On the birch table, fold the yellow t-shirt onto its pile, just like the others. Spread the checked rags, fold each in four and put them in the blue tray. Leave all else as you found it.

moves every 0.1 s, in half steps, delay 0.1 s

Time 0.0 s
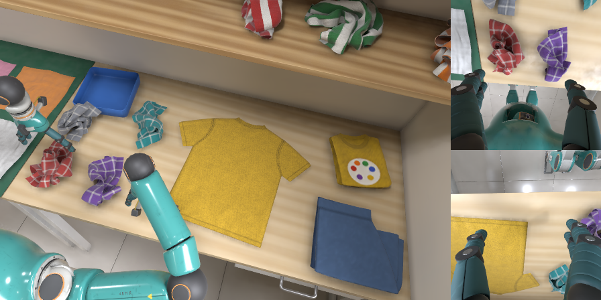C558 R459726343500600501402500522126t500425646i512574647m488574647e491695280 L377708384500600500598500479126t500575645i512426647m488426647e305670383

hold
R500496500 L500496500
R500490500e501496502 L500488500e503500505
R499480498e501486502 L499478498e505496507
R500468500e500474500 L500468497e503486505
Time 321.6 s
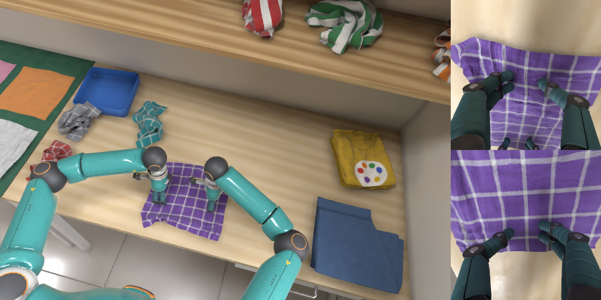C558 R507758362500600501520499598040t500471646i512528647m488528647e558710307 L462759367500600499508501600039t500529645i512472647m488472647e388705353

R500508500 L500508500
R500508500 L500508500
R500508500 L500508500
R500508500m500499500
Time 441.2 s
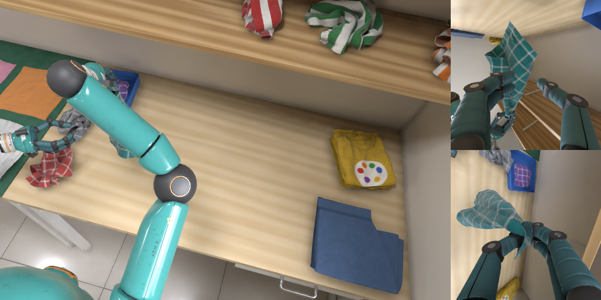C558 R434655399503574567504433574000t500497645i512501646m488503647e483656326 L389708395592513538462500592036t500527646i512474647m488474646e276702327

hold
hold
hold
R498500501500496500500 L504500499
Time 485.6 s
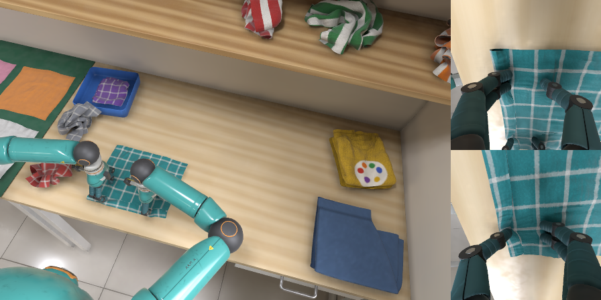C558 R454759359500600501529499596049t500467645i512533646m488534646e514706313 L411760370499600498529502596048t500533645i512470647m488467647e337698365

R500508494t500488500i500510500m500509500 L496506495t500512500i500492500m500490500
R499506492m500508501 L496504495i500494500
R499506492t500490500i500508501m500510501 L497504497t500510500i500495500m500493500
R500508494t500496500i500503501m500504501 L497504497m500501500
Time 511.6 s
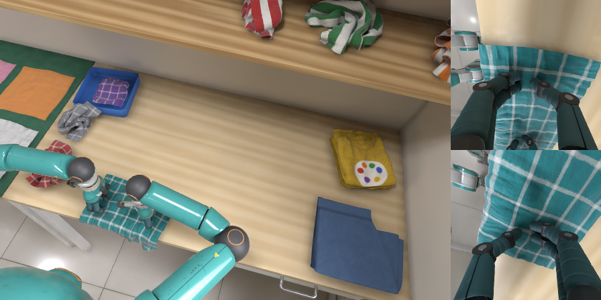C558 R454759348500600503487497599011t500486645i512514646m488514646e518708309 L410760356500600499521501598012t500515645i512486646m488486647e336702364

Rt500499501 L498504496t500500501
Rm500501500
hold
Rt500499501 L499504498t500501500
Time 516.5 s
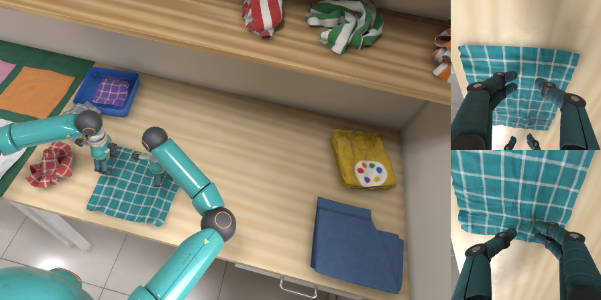C558 R461742378496600503512497599030t500475645i512523647m488523647e509700318 L415743386503600497521502598030t500524646i512477646m488477647e341692366

R498490490499516503500 L495488493t500504500
R498496496
Li500499500
hold
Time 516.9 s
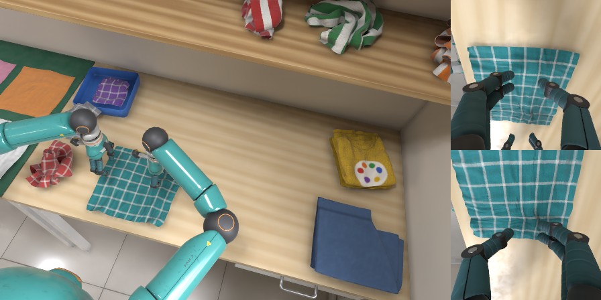C558 R461741376495600503522498597039t500471645i512527647m488527647e510700318 L414741385504600497521502598039t500529646i512473647m488473647e340692366

hold
E503490
E508466
E514437
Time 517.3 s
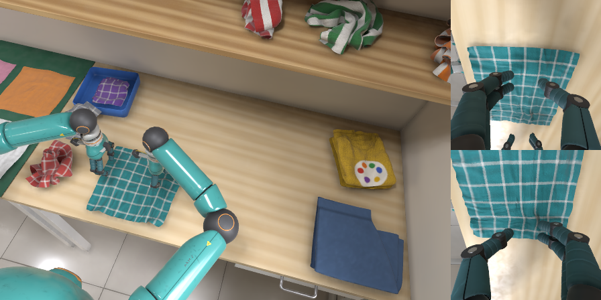C558 R461741376495600503522498598040t500471645i512528647m488527647e510700318 L414741385504600497521502598039t500529646i512473647m488473647e340692366

E518419
E518422
E513446
hold
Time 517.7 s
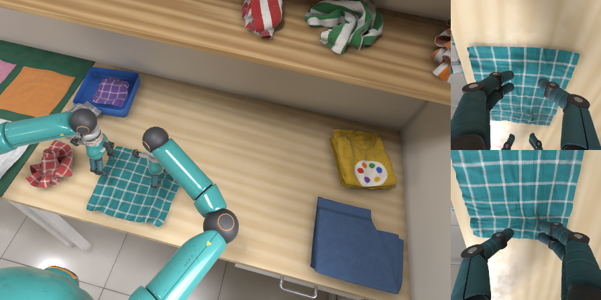C558 R461741376495600503522498598040t500471645i512528647m488527647e510700318 L414741385504600497521502598039t500529646i512473647m488473647e340692366

hold
hold
hold
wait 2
R518530484500502494500 L492534494501500504500
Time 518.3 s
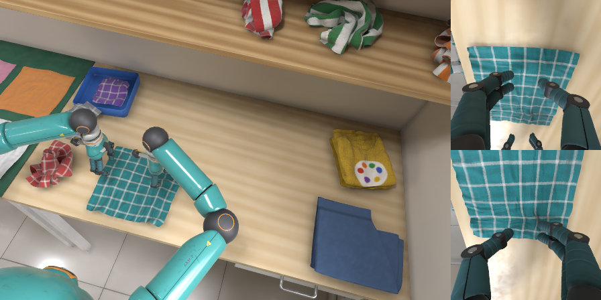C558 R461741376495600503522498598040t500471645i512528647m488527647e510700318 L414741385504600497521502598039t500529646i512473647m488473647e340692366

R531562473498504488500e522516478 L484568488502500508500
R525580479499502490500 L487584492502500508500
R508574493 L495576497
R499548498 L499550498
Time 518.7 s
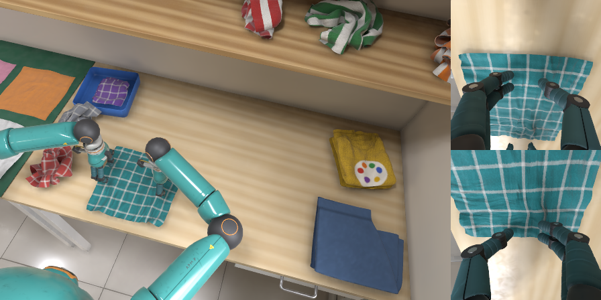C558 R466751372501600503523497597040t500471645i512528647m488527647e513703314 L412752384500600498521502598039t500529646i512473647m488472647e339697365

R500516500
hold
L500500500
hold
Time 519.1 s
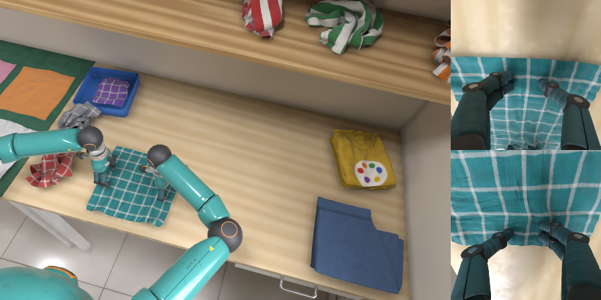C558 R466758372501600503523497597040t500471645i512528647m488527647e513706314 L412759383500600498521502598039t500529646i512473647m488472647e339700365

R498502501 L500502500
R500506500 L500504500
R500508500 L500508500
R500506500 L500508500
R500506500 L500506500
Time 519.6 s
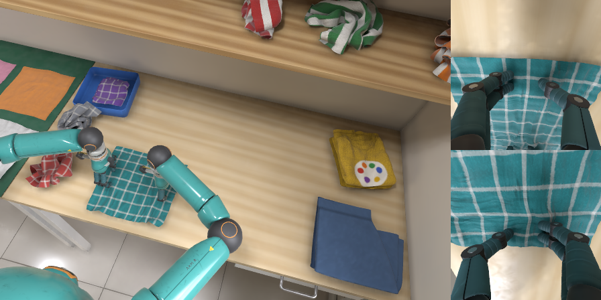C558 R466759372501600503523497597040t500471645i512528647m488527647e513707314 L412760383500600499521501598039t500529645i512473647m488472647e339701365

R500508500 L500508500
Rt500500501
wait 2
Rt500500501m500501500
hold
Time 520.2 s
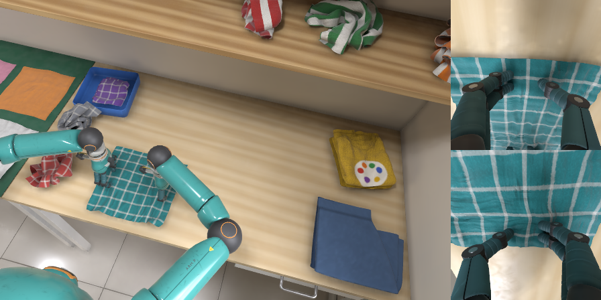C558 R466759372501600502523498597039t500472646i512528647m488528646e513707314 L412760384500600499521501598039t500528645i512472647m488472647e339701365

Lt500501501
R501510502
hold
Lt500502500
R501508502498502501500m500499500 L499508498500502500500
hold
R500506500498500501500t500499500 L500506500500500500500
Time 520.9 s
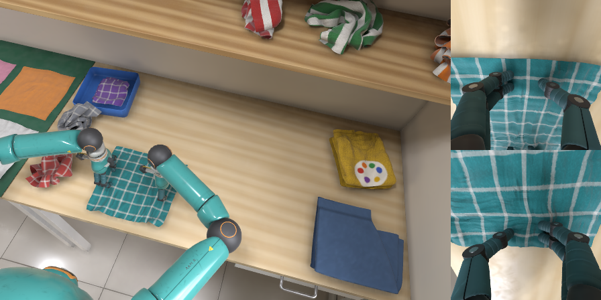C558 R466759372501600501524499597039t500471646i512527646m488527646e513707314 L412760383501600500522500598039t500529645i512473646m488473646e339701365

R500506500 Lt500501501m500499500
Li500499501
Rm500501500
R500508500m500501501
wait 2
Rt500503499i500499500m500499500 L500508500t500498500i500501500m500501500
Rt500507498i500495499m500496499 Lt500494498i500504499m500504499
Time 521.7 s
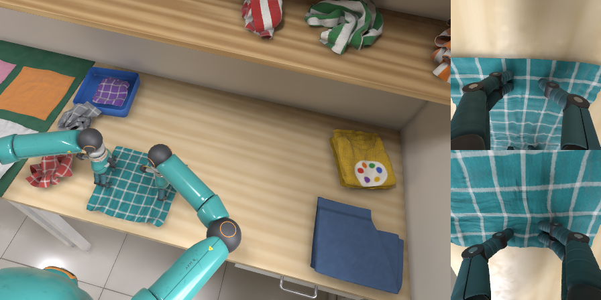C558 R466759372501600501524499597039t500471645i512527646m488527646e513707314 L412760383501600500521500598039t500529646i512473647m488472646e339701365

Rt500511497i500492498m500492498 Lt500491498i500507499m500506499
R499506498t500510498 Lt500492498m500506499
Rt500510498i500492499m500491499 Lt500490497i500509498m500508498
R499506498t500506499m500494500 Lt500493498i500507499m500506499
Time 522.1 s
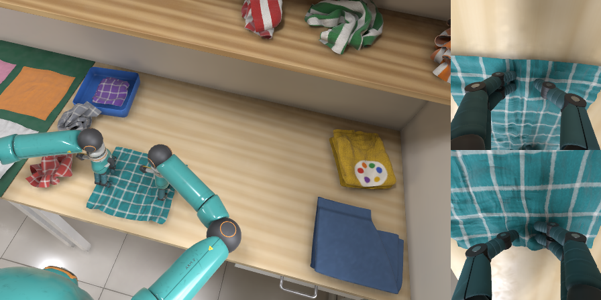C558 R466759372501600501523499597022t500481643i512520645m488520644e513707314 L412760383501600500521500598026t500520644i512478645m488478645e339701365

Rt500502500i500497500m500497500 Lt500497500i500503500m500503500
R500506500t500499501i500499501m500500501 L500504500t500510503i500493502m500494502
Rt500497502m500501502 L500506500t500510503i500491503m500492503
R500500500500500500500i500501502 L500500500i500490503m500491503
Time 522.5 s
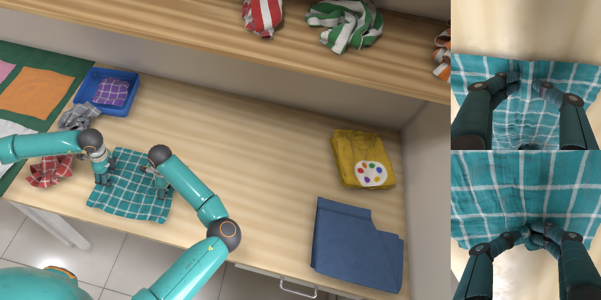C558 R466759372501600501524499597015t500484643i512516645m488516644e512707314 L412760384501600500521500598025t500522644i512480645m488479645e339701365

Ri500501501 Lt500505501i500491502m500492502
Rt500500501i500500501m500500501 Li500493502
Rt500501500 Lt500501500m500495501
Ri500499500
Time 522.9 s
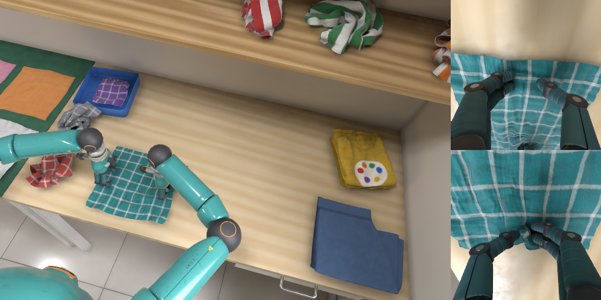C558 R466759372501600501524499597015t500484644i512516646m488515645e513707314 L412760384501600500521500598036t500526645i512474647m488473647e339701365

Lm500498501
hold
R500504500t500501500 L499506498t500499500i500501500m500502500
R500506500i500499500m500499500 Lt500495499i500505499m500506499
Rt500501500 Lt500499500i500503499m500503499
R500508500 L500508500t500495499i500505499m500506499
Lt500502501i500500501m500501500
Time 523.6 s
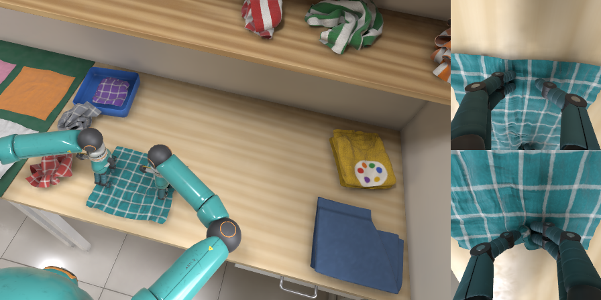C558 R466759373501600501524498597013t500485644i512515645m488515645e513707314 L412760383501600499521500598029t500523645i512477646m488477646e339701365

Rm500501501 Lt500502501i500499501m500500501
Rt500503500i500498500m500498500 Lt500500501i500500501m500501500
Rt500505498i500496499m500497499 Lt500495498i500503499m500503499
Rm500497499 Lt500492498i500505499m500505499
Rt500502500m500498500
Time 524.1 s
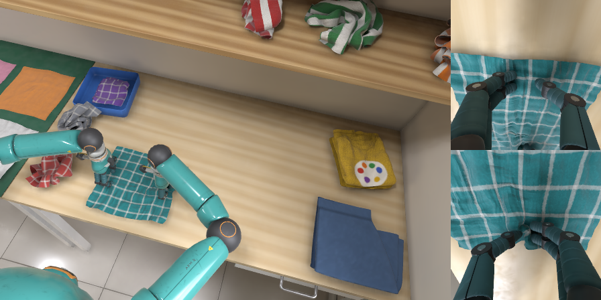C558 R466759373501600502524498597010t500487644i512514645m488514645e512707314 L412760383501600499521500598028t500523645i512478646m488478646e339701365

Rt500502500i500498500m500498500 Lt500493498i500506499m500506499
Rt500503499i500497500m500497500 L498506501t500492498i500507499m500507499
R501508497t500503499i500498500 Lt500496499i500505499m500505499
Rt500502500m500499501 L498506501t500499500i500502500m500502500
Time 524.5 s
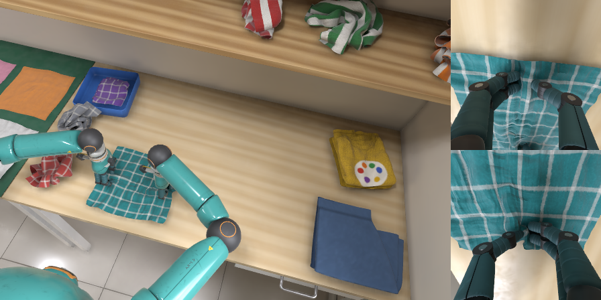C558 R466759373501600501524498597006t500488643i512511645m488512644e513707314 L412760383501600500521500598010t500512642i512485645m488485645e339701365

Rt500500501i500500501m500500501 L500508500t500502502i500500501m500500501
Rt500499501i500501501m500501501 Lt500503502i500499501m500499501
Lt500503502
Rm500501501 Li500498501m500498501
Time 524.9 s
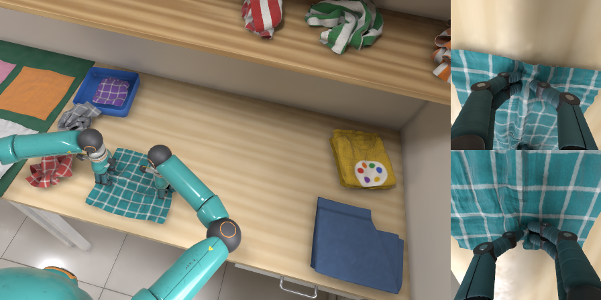C558 R466759372501600502523498597006t500488644i512511645m488512645e513707314 L412760383501600500521500598010t500513643i512486645m488486645e339701365

R500508500t500498501
Ri500502501m500502501 Lt500505502i500497502m500497502
Rt500499501 L500506500i500498502
Rt500502499i500499500m500500501
R502506499t500504499i500497500m500498500 Lt500504501i500498501
Lt500504501i500497501m500497501
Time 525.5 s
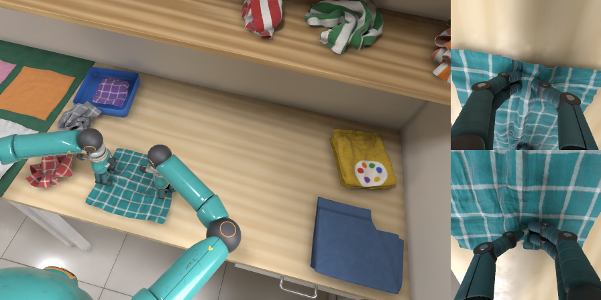C558 R466759372501600501524498597006t500488644i512511645m488512645e512707314 L412760383501600500521500598013t500515644i512485646m488485646e339701365

Rt500507498i500495499m500496499 Lt500500501i500499500m500500501
R502508499t500507497i500495498m500495498 Lt500495499i500503499m500503499
Rt500505498i500497499m500497499 Lt500491497i500507498m500507498
Rt500503499i500499500m500499500 Lt500490496i500508498m500508497
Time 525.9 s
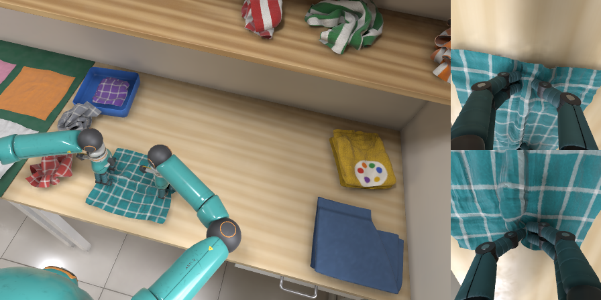C558 R466759372501600501523498597001t500491644i512508645m488509644e513707314 L412760383501600500521500598010t500514644i512486645m488486646e339701365

Rt500504499i500497500m500497500 L498506501t500489495i500510497m500509497
Rt500505498i500497499 Lt500492497
L501504502t500496499i500504499m500504499
Rt500505498i500497499 L500506500t500498500i500502500m500502500
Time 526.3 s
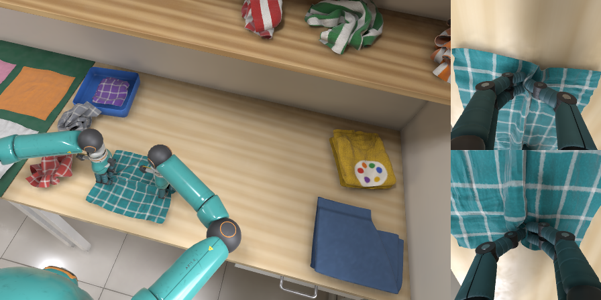C558 R466759372501600501523498597001t500491644i512508645m488509645e513707314 L412760383501600500521500598000t500506642i512492644m488492644e339701365

Rt500504499i500498500m500498500 L500508500t500500501i500501501m500501501
Rt500503499 Lt500502501i500500501m500499501
Rt500507497i500496499m500496499 Lt500499500i500502500m500502500
Ri500495498 L500508500
Rt500514493i500490496m500490496 Lt500494498i500505499m500505499
Rt500523487i500482492m500483492 Lt500490496i500507497m500507497
Rt500525484i500480490m500481490 Lt500483491i500513494m500513494
L501506502t500479487i500517491m500517491
Lt500479487i500518491m500518491
L498506501t500479487
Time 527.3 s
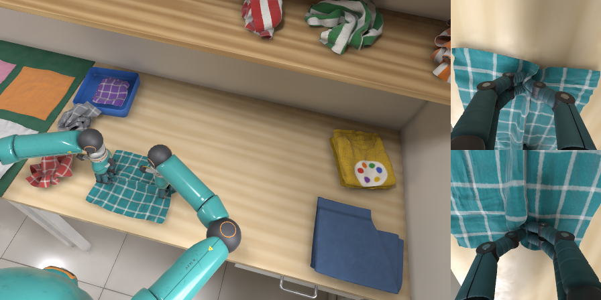C558 R466759372501600501523498597000t500492644i512508645m488509645e513707314 L412760383501600500521500598000t500505642i512493644m488494644e339701365

L498508501
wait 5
R500500500 L498500501
R500492500498500501500 L498490501
R500482500498498501500 L500482500
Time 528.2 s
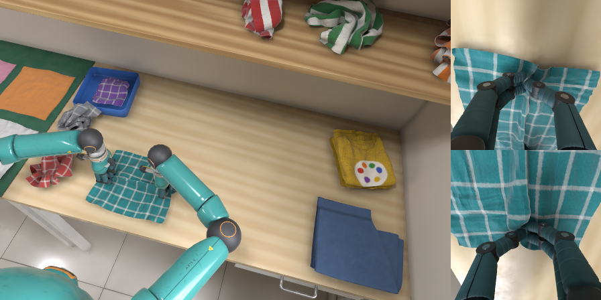C558 R466759372500600501523499597000t500492644i512508645m488509645e513707314 L412760384500600500521500598000t500505642i512493644m488494644e339701365

R503474501 L502474499
R501470502 L500470500
R500468500498500501500 L500468500
R500466500498498501500 L500466500
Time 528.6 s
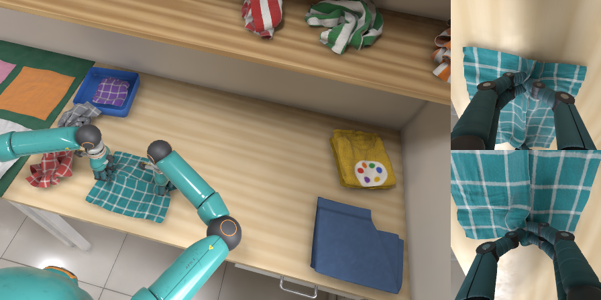C558 R466752372500600500523500597000t500492644i512508645m488509645e512704315 L412753383500600500522500598000t500505642i512493644m488494644e339698365

R501464502 L500462500
R501462502 L500460500501500502500
R501458502502500499500 L501458502503500501500
R503454503506500500500 L502454506506500498500
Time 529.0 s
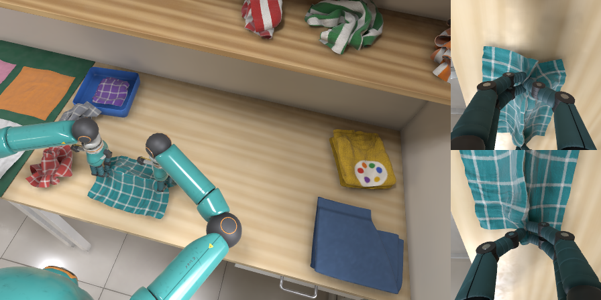C558 R466744373500600500522500598000t500492644i512508645m488509645e512700316 L412745384500600501522499598000t500505642i512493644m488494644e339693366

R502452506511498501500 L501452508509500495500
R503450510516498499500 L501450510514500491500
R504454511519500500500 L502452514516500491500
R504458513520500502500 L504458518518502492500
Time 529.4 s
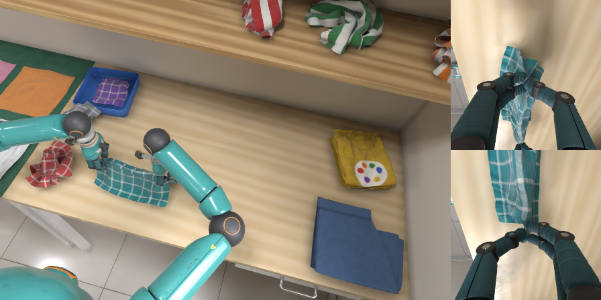C558 R466734374500600510521490597000t500492644i512508645m488509645e514697315 L412735386505600509521491597000t500505642i512493644m488494644e337689366

R505466515519500500500 L502466520518502492500
R506474519516500499500 L503472522515500493500
R505478523515500500500 L505478523513500494500
R507484527513500500500 L507484527513500494500
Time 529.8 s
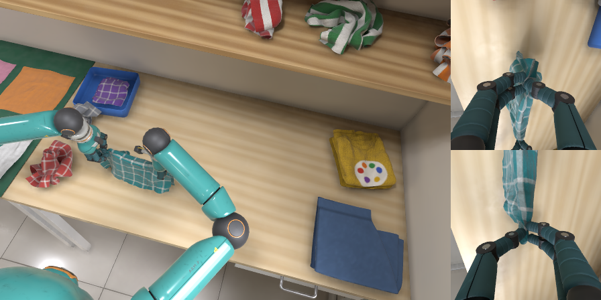C558 R468727379500597524521477595000t500492644i512508645m488509645e516693313 L413728391511597522521477595000t500505642i512493644m488494644e335685365

R508488531513500500500e503490497 L506486532511500494500
R507490534513500500500 L507488534511500494500
R507490534511500501500 L507490534510500497500
R506494532509498501500t500525485 L507496534510502497500
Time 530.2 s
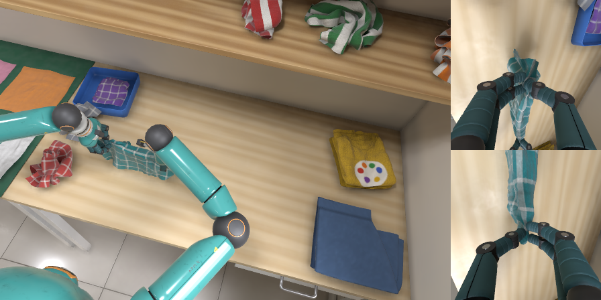C558 R469724386500595532521468593000t500492644i512508645m488509645e516692313 L415725398514595529520468593000t500505642i512493644m488494644e335684365

R506496532508498499500 L508496531508502498500
R507498529508500499500 L504500526506500498500
R505498523506500500500 L505500522505500496500
R504500513504500499500 L504500511
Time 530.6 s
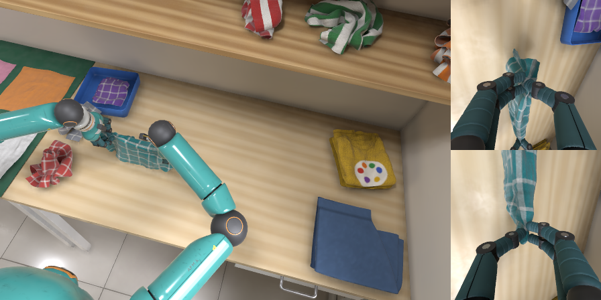C558 R471723392499593537520463591000t500492644i512508645m488509645e515692314 L416724404516593534520464591000t500505642i512493644m488494644e336685365

L501500504502500499500
hold
L500500500
hold
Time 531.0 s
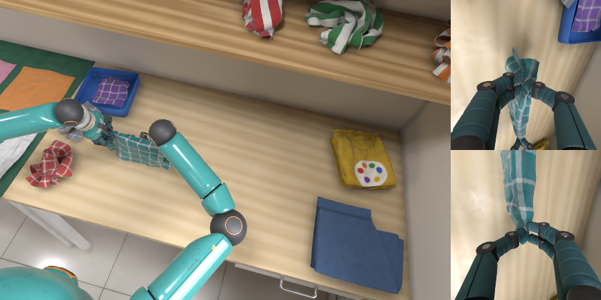C558 R471723393500592538520463591000t500492644i512508645m488509645e515692315 L416724405517592534520463591000t500505642i512493644m488494644e336685365

hold
hold
hold
hold
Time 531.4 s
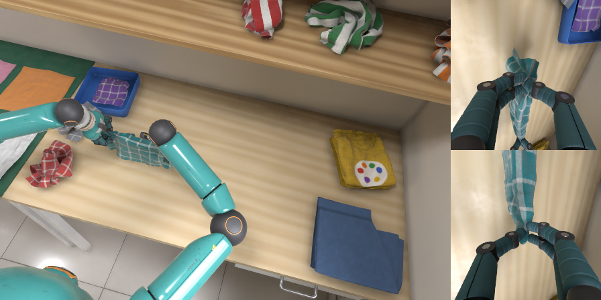C558 R471723393500592538520463591000t500492644i512508645m488509645e515692314 L416724405517592534520463591000t500505642i512493644m488494644e336685365

hold
hold
hold
hold
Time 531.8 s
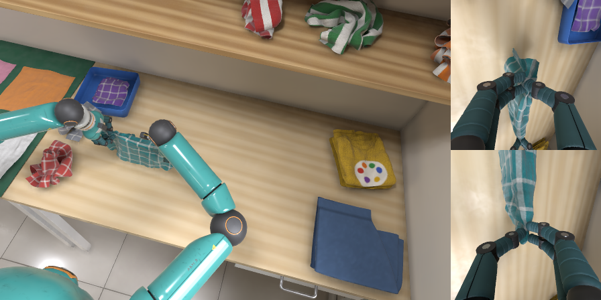C558 R471723393500592538520463591000t500492644i512508645m488509645e515692314 L416724405517592534520463591000t500505642i512493644m488494644e336685365

hold
hold
hold
hold
